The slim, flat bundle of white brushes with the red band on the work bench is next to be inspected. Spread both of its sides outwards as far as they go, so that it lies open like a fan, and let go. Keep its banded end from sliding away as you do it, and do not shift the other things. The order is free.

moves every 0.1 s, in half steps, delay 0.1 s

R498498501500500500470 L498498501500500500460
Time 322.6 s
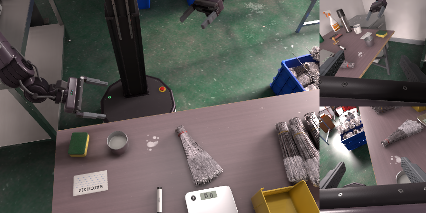C557 R452674371588546512502522402110e358588410 L530656449433527430438531572110e587562490

R507498502500504500500 L501500489503498500460
R523498502498512501500 L506500471507494502460
R541500501497520505500 L514500446511490504500
R557500498497526508500 L518502423515488505500
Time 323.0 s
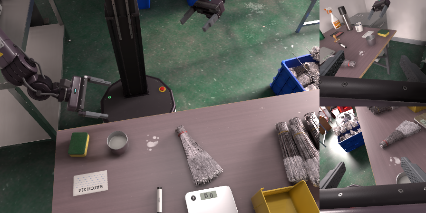C557 R456674371588547506496521402103e357589411 L531656444435529429435528571103e588561489

R565498499497530508500 L522504412519486507460
R565498499497532505500 L522504409519486507460
R567498500497532505500 L522504409519486507460
R564496500497534508500 L523506411521484506460
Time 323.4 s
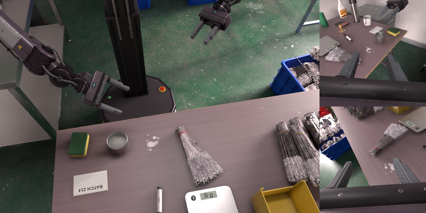C557 R471674370584552486473519406080e359594415 L536657424441535427427514566045e588558488

R564496500497534508500 L523506411521484506462
R564498500497532508500 L520506411519484507500
R564498500497532508500 L522508409519484507500
R562498501495532507500 L523508411521486506500
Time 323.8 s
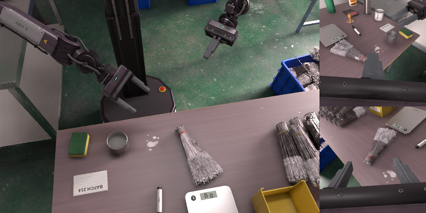C557 R486673369575556464449514415080e366602417 L541659403448543427419500558000e588559486

R562498501495532507500 L522508412520486504500
R562498501497532508500 L519510412518484505500
R561496500497532508500 L520512411519484507500
R561498503497532508500 L522512412521484506500
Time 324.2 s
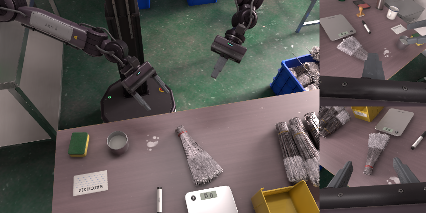C557 R500673369560559446429508430080e381611419 L546662383453552428413487547000e588565481

R561498503497532508500 L522512412521484506500e492530446
R561496503495532507500 L519512412519486507500
R551496503495526507500 L516510425517488504500
R537496502497520505500 L511508445514490504500
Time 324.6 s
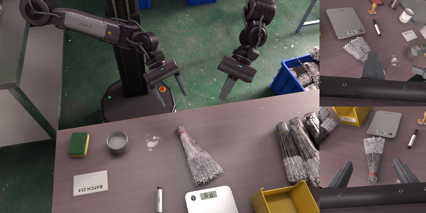C557 R514673369542561433414503449080e404617421 L551665363458560432409476535000e586572469

R521496503497514503500 L506502468507492502500
L499498490
L497498503502500499500
hold
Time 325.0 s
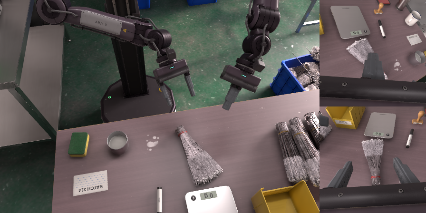C557 R518673369535561428410500456080e415616422 L553666357460563433408473530000e584575464

hold
hold
hold
R498496501
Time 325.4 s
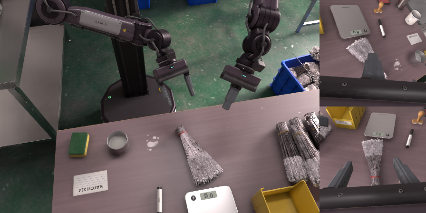C557 R518673369535560428410500456080e415616422 L553666357460563434408473530000e584575463

R497496503
hold
hold
hold
R498502501 L498502501
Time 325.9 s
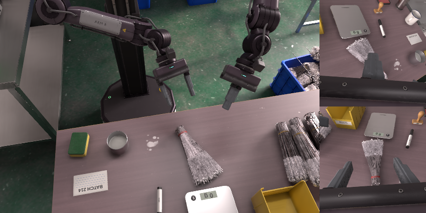C557 R518673369535560428410500456080e415616422 L553666357460563433408473530000e584575463

R498510501e504512502 L498510501e497516497
R497522503e501526502 L496522501e499528498
R497534503e503536500 L496534501e499538496
R498544501e504540502 L497544503e498544494
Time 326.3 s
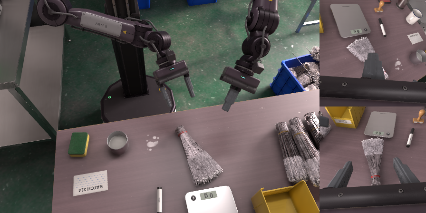C557 R518676369535560428410500456080e415619422 L553669357460563434408473530000e584578463

R498550501e505542503 L498550501e495550494
R497544503e504542502 L497544503e496548495
R497538503e503540500 L497538503e499542498
R496538501e503540500 L498536501e499542496
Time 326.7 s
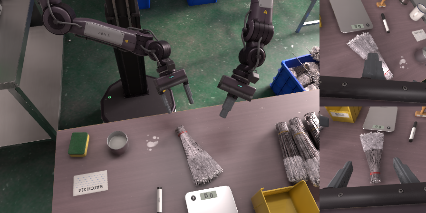C557 R518686369535560428410500456080e416628423 L553680357460563434408473530000e584588463

R497538500e503540500 L498536501e499542496
R498538501e503540500 L497538503e499542496
R498538501e503540500 L497538503e497542497
R497538503e503540500 L498538501e497544497
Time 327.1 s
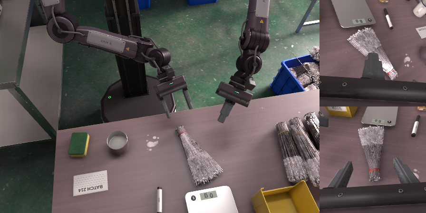C557 R518695369535560428410500456080e416637423 L553689357460563433408473530000e584597463

R497538503e503540500 L497538503e497544497
R498538501e503540500 L497538503e499542496
R498538501e503540500 L498538501e499542496
R498538501e503540500 L498538501e497544497
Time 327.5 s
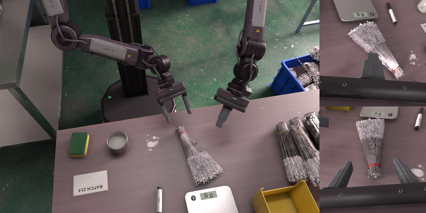C557 R518704369535560428410500456080e416647423 L553698357460563434408473530000e584606463

R498534501e502540499 L497534503e499542498
R498524501e499538496 L498524501e503534500
R496510501e500522497 L497508500
hold
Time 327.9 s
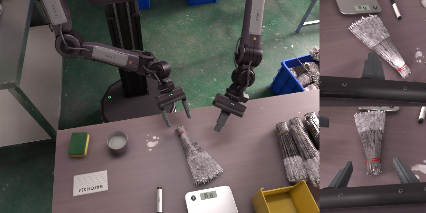C557 R518712369535560428410500456080e415655422 L553706357460563433408473530000e584614463

R498498501 L498498501
hold
hold
R498500501 L497500500
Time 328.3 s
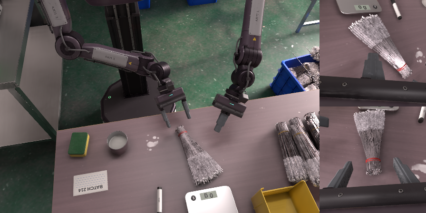C557 R518712369535560428410500456080e415656422 L552706357460563433408473530000e584615463

R498504501 L487500485500496500500
R499508498 L474502470500492500500
R502514496500498500500 L459506450499486498500
R502522493 L449508436499482498500
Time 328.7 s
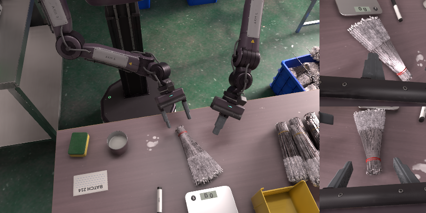C557 R518713369535560428410500456080e416656422 L550707353462563432408473527000e583617461

R502526493 L445512431500482500500
R500526494 L447516430500482500500
R502528496501498502500 L446522433500482500500
R502530493 L448522434500482500500
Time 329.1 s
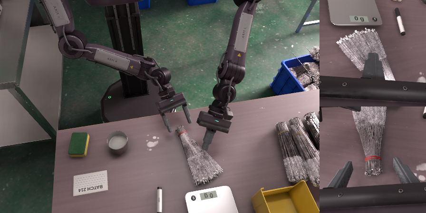C557 R519719367536561429411500455080e418656423 L539710338471563428405473514000e576625450

R500524494 L457518447499486498500
R502516499 L468514464499490498500
R498508501 L484506485500494500500
L495500497
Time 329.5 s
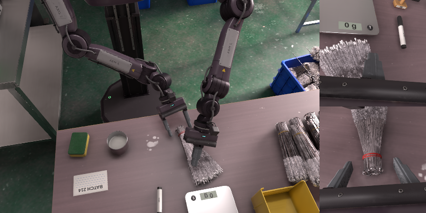C557 R520725366536561429411500455080e422656424 L529715325479563425404473504000e565632440

hold
hold
L497498503
hold
hold
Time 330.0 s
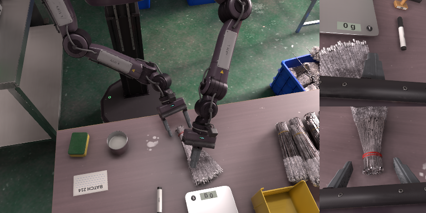C557 R520725366536561429411500455080e422656425 L529715325480563425404473503000e564633439

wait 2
R497498500499500498460 L498502501
R497498500499500498460 L498508501
R497500503500500500460 L498512501
R497498503500500500460 L498512501
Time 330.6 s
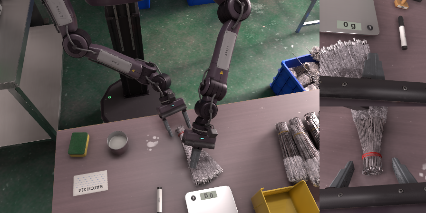C557 R520725366536561429411500455067e421656425 L529716325480563425404473503000e564633439

R498498501500500500460 L497512503
R498498501500500500460 L500512503
R498498501500500500460
hold
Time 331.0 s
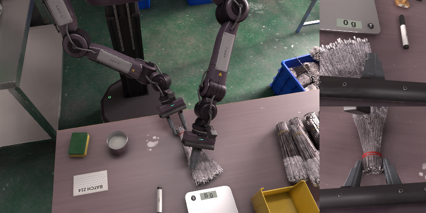C557 R520725366536561429411500455036e422656425 L529718325480562424404473504000e562634439

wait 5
R499500498
hold
hold
L489508502502502499500
L479506500502508499500
L460506497503514500500
